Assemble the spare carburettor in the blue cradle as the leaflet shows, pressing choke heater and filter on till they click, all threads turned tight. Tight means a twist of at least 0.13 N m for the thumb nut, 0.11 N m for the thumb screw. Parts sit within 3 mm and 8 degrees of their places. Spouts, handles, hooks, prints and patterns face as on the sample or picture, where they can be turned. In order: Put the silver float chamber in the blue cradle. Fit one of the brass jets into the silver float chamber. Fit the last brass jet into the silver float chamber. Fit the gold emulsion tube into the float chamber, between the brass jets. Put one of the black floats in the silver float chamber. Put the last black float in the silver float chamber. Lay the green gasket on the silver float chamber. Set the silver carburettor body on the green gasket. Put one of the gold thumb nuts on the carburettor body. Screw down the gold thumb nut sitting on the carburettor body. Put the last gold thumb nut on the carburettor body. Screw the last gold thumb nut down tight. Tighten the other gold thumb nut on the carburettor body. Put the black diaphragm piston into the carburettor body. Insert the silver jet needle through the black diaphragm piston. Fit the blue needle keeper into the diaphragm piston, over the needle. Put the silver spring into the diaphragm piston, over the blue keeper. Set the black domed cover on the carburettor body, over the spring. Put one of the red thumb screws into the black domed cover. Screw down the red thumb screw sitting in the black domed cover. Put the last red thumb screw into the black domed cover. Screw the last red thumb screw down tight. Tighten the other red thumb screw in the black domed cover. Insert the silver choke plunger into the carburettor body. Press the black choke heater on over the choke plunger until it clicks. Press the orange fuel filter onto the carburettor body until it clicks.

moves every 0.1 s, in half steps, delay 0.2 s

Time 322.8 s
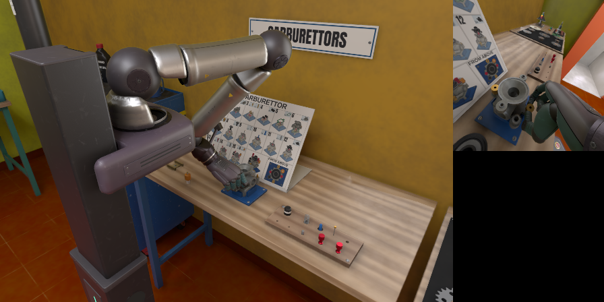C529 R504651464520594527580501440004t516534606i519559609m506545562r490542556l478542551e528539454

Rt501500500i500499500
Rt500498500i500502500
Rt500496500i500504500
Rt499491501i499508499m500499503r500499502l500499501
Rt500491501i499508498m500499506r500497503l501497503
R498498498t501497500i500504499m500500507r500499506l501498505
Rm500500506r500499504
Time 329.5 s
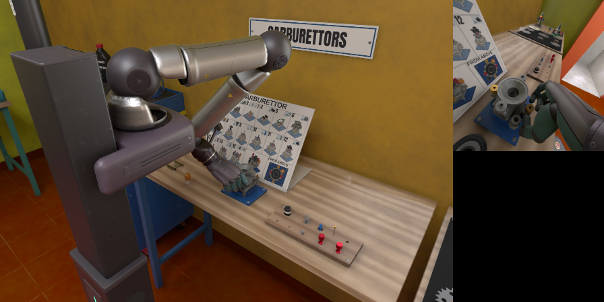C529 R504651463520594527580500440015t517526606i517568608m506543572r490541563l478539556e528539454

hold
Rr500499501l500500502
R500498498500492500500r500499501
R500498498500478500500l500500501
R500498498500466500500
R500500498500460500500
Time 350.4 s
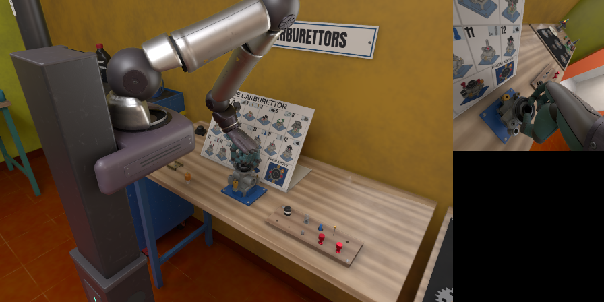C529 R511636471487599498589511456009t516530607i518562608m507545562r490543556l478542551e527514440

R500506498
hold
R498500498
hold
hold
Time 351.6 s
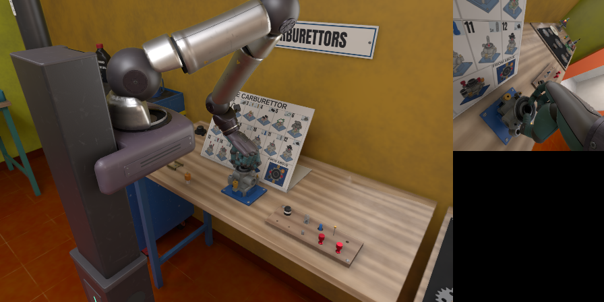C529 R511638471487599498589511456014t516526608i517565608m507545563r490543556l478541551e527515441

Ri500501500m500500506l500499503
Rm500500505r500497504l500500502
Rr500498505l500500502
hold
Rm500500501l501500502
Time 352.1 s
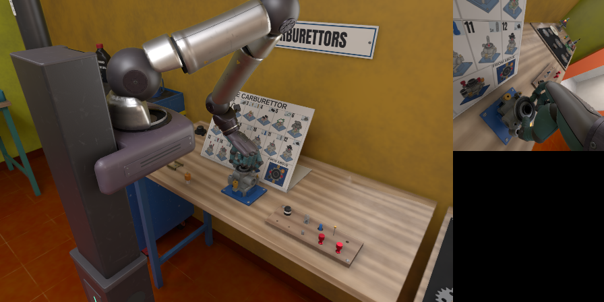C529 R511638471487599498589511456021t517522607i517572607m507543573r490540562l478539556e527515441

Rr500500501
Rr500500501l500500502
R500494498e502500491
R500484498
R500478498
R500474498
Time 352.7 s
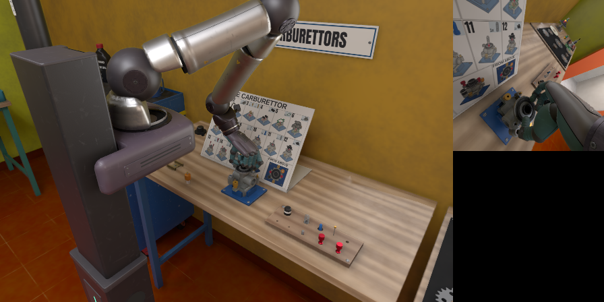C529 R511638471487599498589511456020t517522607i517572607m507543574r490540566l478539559e528515440

R498480498
R498488498
hold
hold
hold
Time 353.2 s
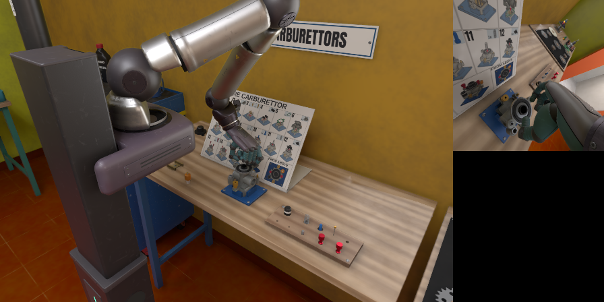C529 R511634471487599498589511456020t517522607i517572607m507543574r490540566l478539559e527511438

Rt500499501i500501502
Rt501495508i499507510
Rt502483516i498520517
Rt499472515i499526513
Rt500473507i500520505
Rt498483500i501513499
Rt498492499
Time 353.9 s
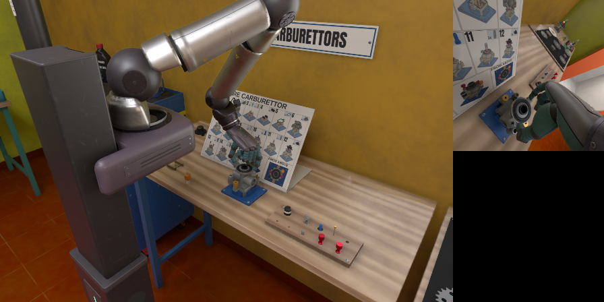C529 R511634470487599498589510456056t517499624i515597625m507543574r490540566l478539559e527511438

hold
hold
hold
hold
R504492489t500513502i500485502
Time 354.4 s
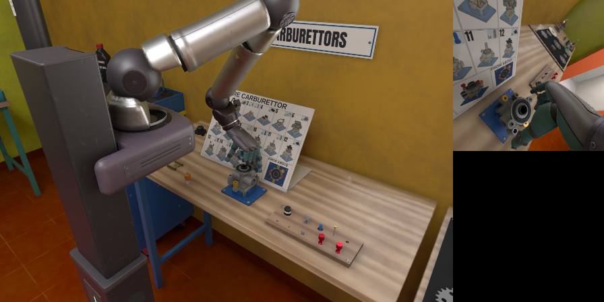C529 R511634470487599498589511456072t515488623i515605624m507543574r490540566l478539559e527511438

R511486477502500498500t500517502i500482502
R522486458501500496500i500484501
R532490440501500494500t500510500i500488500
R541496426500500492500t500509500i500489500e502480442
R547500414502500491500t500511500i500488500e502484434
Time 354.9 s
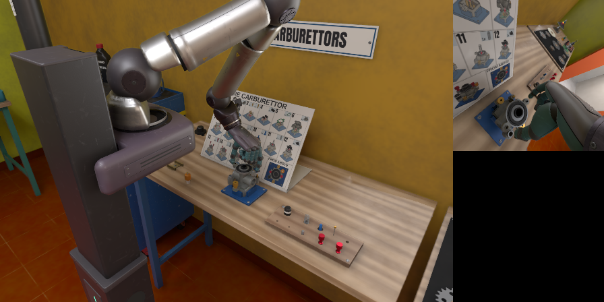C529 R513632467488599498589510456048t515503625i515588626m507543574r490540566l478539559e526509435

R548502412502500491500t500510500i500488500e501486430
R550504411502500491500t500509500i500488500e498486433
R555506412500502490500t500509500i500488500e496490435
R557506414500502490500t500511500i500494500e494490436
R562506419500500492500t500512500i500496500e490490437
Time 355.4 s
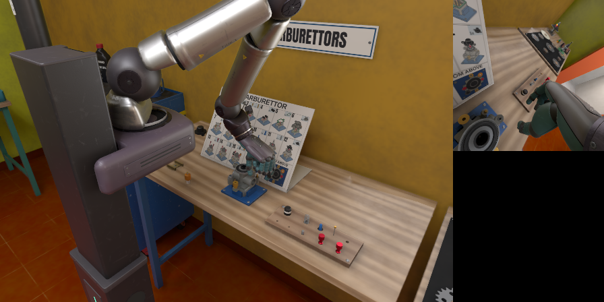C529 R525632448495600499590504456022t515519625i515568626m507543574r490540566l478539559e526504418

R567504424501500494500t500504499i500495499e489488439
R573506429501500496500t500506498i501491498m500500497r500500497l501501498e488488443
R578506434t500503500i499500500m499500500r499500500l501500500e487490452
R581506439i500503500r500500501e489492459
R584504443500500498500m500500502e491494467
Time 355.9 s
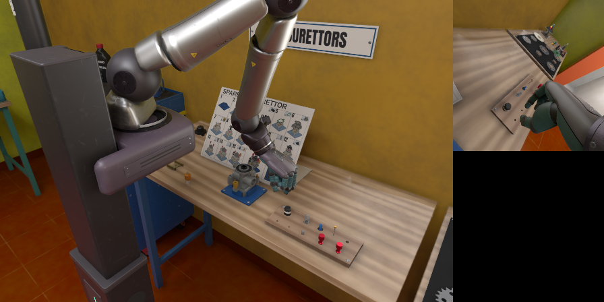C529 R540634431500600500590500456004t515531624i516557624m507543572r490540565l479539558e524502405

R587504446e494500473
R586506451e497504478
R579508456e501510484
R568512463
R553512470
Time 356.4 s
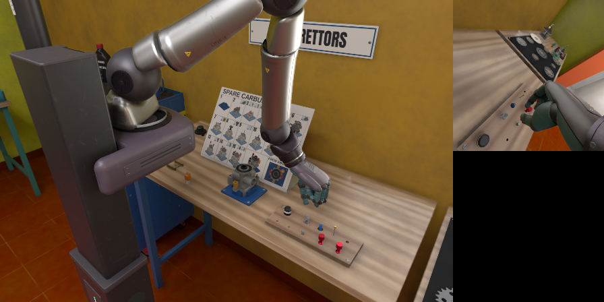C529 R560636419500600500590500456005t515532625i516561625m506543574r490540566l479539559e523502399

R540514477
R529514483
R520514488
R510516492
R503514495
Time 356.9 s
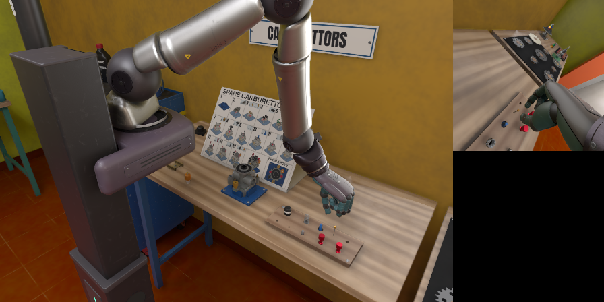C529 R571639413500600500590500456005t515532625i516561625m506543574r490540566l479539559e524506398

R502508498
hold
hold
hold
hold
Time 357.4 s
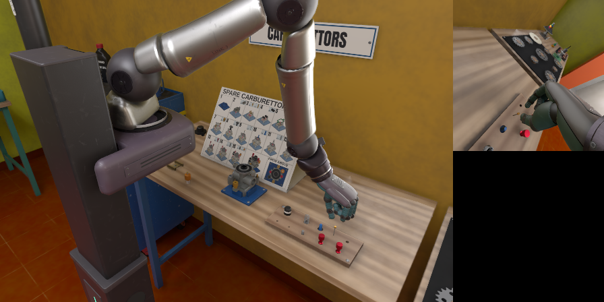C529 R572641412500600500590500456005t515532625i516561625m506543574r490540566l479539559e525508398

R496500501
R494498501
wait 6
R498518500
R498536500
R498546500e516546490
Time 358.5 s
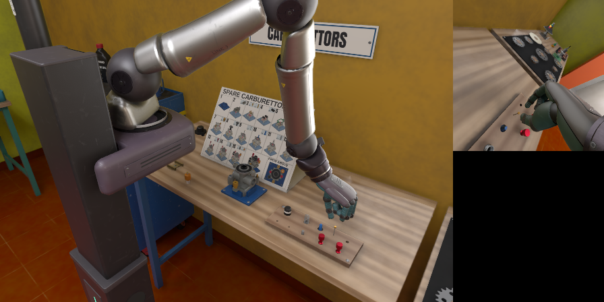C529 R572641413500600500590500456005t515532625i516561625m506543574r490540566l479539559e525507398

R500542500
R500526498
R498512498500500500500
hold
Rt500506500i500498501
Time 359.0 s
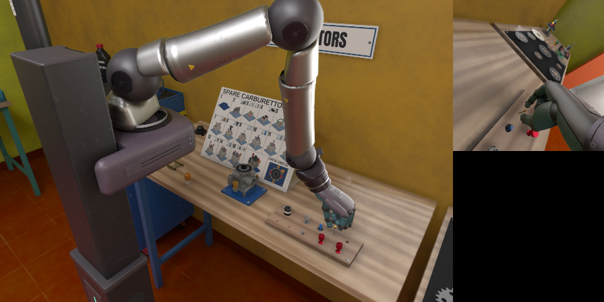C529 R572650413500600500590500456005t515532625i516561625m506543574r490540566l479539559e528516397

hold
Ri500496500
Rt500504499r500500499
Rt500500499i500497500r499500500
Rr499500500
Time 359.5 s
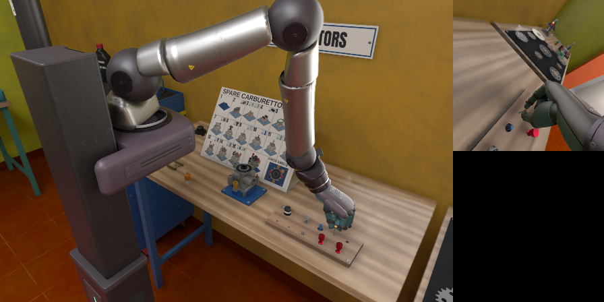C529 R572650413500600500590500456000t515538625i516558625m506543574r490540566l479539559e528516397

Rr500500501
Rr501500500
hold
Ri500498499
R498496500t499504500
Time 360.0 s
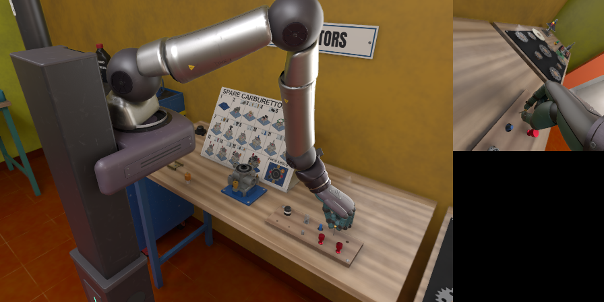C529 R572650413500600500590500456000t515537624i516556626m506543574r490540566l479539559e528516397

R498482500t500502499i501497499
R496464501m500500498r499500498l500500499
R486444509t501502499i501496499m500500497l500501498
R473432524r500500498
R449432548i500497500m500500498r500501498e476436522
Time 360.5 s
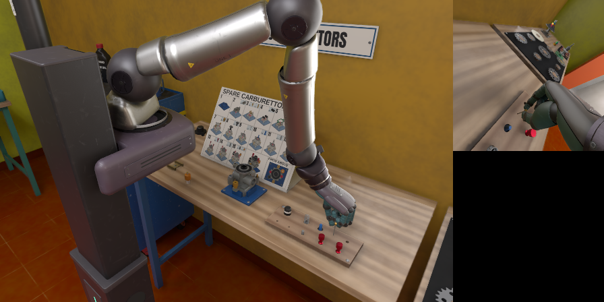C529 R571645413500600500590500456000t515537624i517555625m506543573r490540565l479539558e527511398

R429438569i500498500l500500499e478442531
R413448582e484454538
R406458588e488464550
R405464590e493474555
R405468590e494480559
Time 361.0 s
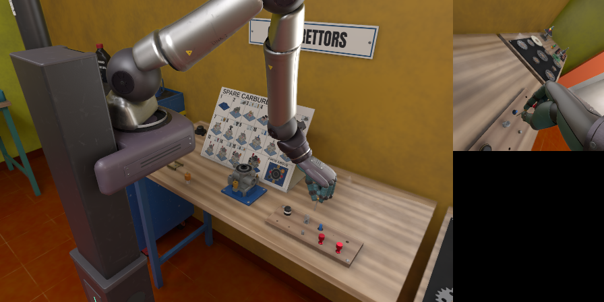C529 R557632427500600500590500456000t515537624i516555626m506543571r490541563l478540557e522499405

R405468590e495482562
R405468590e494486567
R405468590e495488571
R405470590e493492573
R406470588e490496578
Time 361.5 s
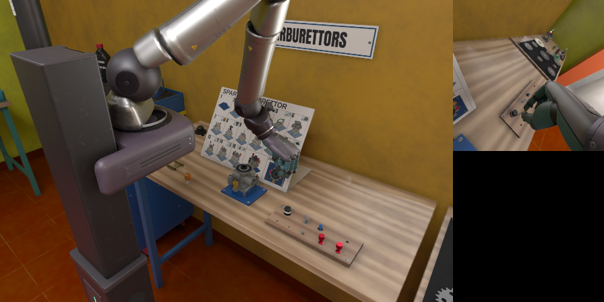C529 R538626446500600500590499456000t515537624i516555626m506543571r490541563l478540557e521496416

R408472585e490500578
R418478577e491506572
R430488564
R447496548
R461504535
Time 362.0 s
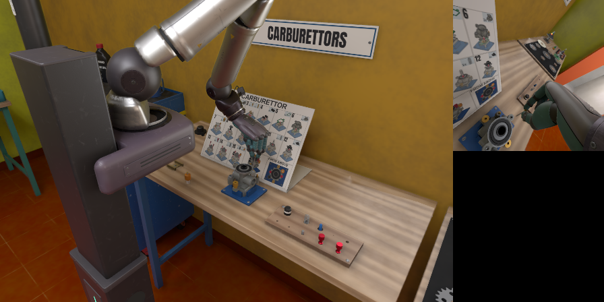C529 R517620466501600500590499456000t515537624i516555626m506543571r490541563l478540557e519496436

R476510522
R486516513
hold
hold
hold
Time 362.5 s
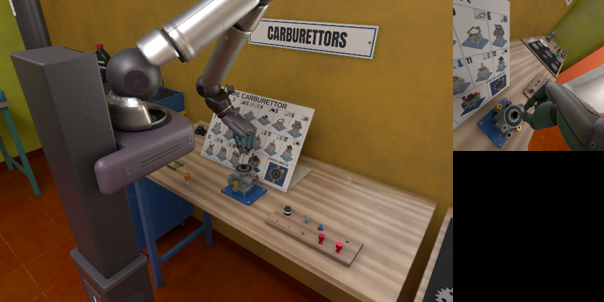C529 R511622471500600500590500456000t515537624i516555626m506543571r490541563l478540557e519499443

hold
hold
hold
R501500496
hold
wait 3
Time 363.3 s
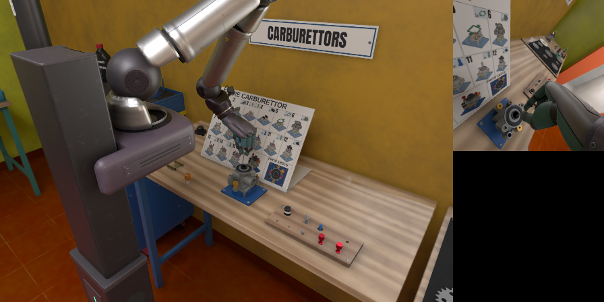C529 R512622471500600500590500456000t515537624i516555626m506543571r490541563l478540557e519499443

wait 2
R500502498500500498500
R498504498499500494500
R496508499496500491500
R496512501496500489500
R496512501495500487500
R496512499495500487500
R496512499496500489500
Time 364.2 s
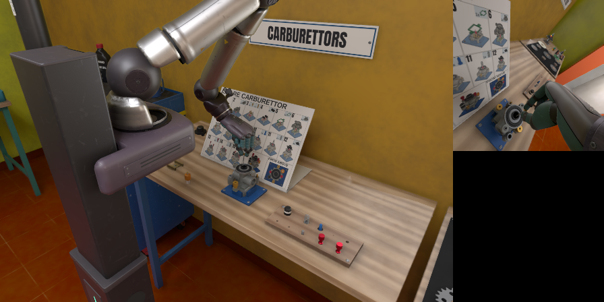C529 R512624471505600497589494456000t515537624i516555626m506543571r490541563l478540557e519503449

R498512498
R498512498499500496500
R499512496
R500512498
R500512498
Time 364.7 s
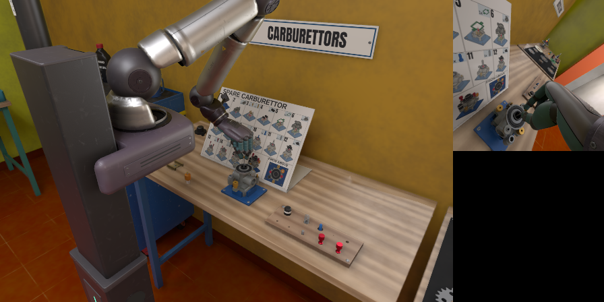C529 R511627471512599495589487456000t515537624i516555626m506543571r490541563l478540557e519507454

R500512498
R500512498
R500512498e507516503
R500512498e507516503
R500512498e507516503
